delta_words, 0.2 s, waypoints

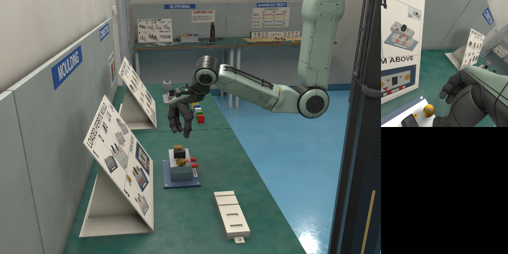R -37 457 1182, -1 100 0, -53 0 85, 40, tips 20 27 149, 30 85 150, 8 85 150, -13 49 79. Base. Camera 597, 0 35 94, 100 1 0

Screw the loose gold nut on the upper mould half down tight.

R right 28 up 28 away 4 tipaway 0t500499500i500500500m500500500r500500499 B500500500
